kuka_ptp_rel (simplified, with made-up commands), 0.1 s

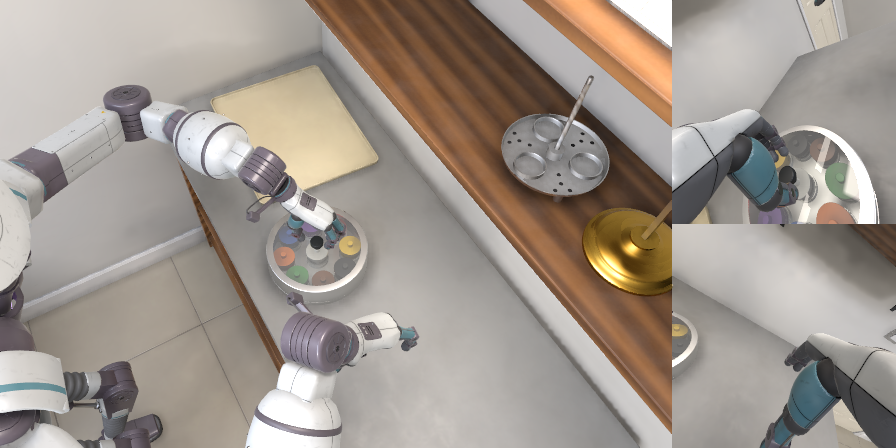R joints 88 58 -39 119 -122 93 -135, 707 -294 271, 0 0 -100, 100 0 0, 119, tips 21 -14 152, 30 130 154, 6 130 155. L joints 96 44 -67 111 58 -69 29, 737 73 125, 1 2 -100, -82 57 1, 49, tips 21 -23 153, 30 -92 155, 6 -92 155. Torso joints 405. Base. Camera 490 -639 1353, 21 50 -84, 92 -40 0

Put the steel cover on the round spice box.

L: PTP_REL {A1 0.80, A2 0.43, A3 0.46, A4 1.54, A5 0.77, A6 -1.25, A7 0.90}
L: GRIP(66.4)
L: SET_thumb({thumb_x 0.1, thumb_y 2.4, thumb_z 0.2})
L: SET_index({index_x -0.3, index_y -3.1, index_z 0.3})
L: SET_middle({middle_x 0.0, middle_y -2.7, middle_z 0.0})
